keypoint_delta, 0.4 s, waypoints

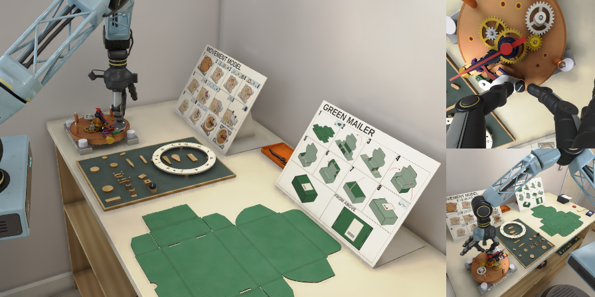R -335 718 1570, -1 100 0, 1 0 100, 23, tips 0 -24 176, 30 125 157, 0 22 178, -30 124 157. Base. Camera 804, 2 47 88, 100 -5 0

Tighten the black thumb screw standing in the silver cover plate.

R500502500499499506500499494t500502499i500500501m500498499r500500500 B500500500
